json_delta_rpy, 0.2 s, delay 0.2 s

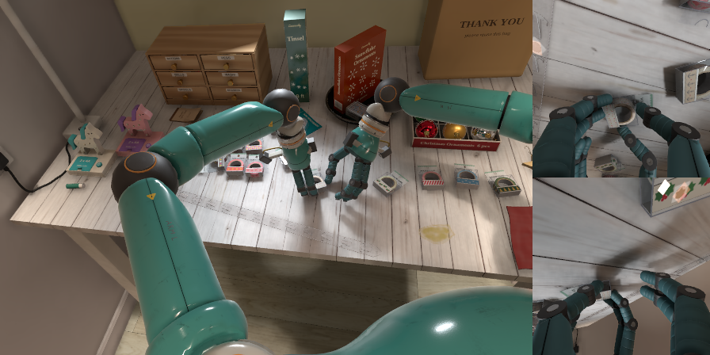R 539 4 23, -29 58 -76, -96 -22 20, 50, tips 0 -33 145, 12 34 146, -12 34 146. L 572 63 21, -3 -18 -98, 99 -14 0, 35, tips 0 28 145, 12 -20 145, -12 -29 147. Camera 29 161 697, 65 0 -76, -16 -98 -13

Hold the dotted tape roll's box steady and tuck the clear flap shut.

{"right": {"position": {"x": -0.4, "y": 1.2, "z": -0.5}, "grip": 0.42}, "left": {"position": {"x": 0.3, "y": -1.1, "z": 0.4}, "grip": 0.16}}
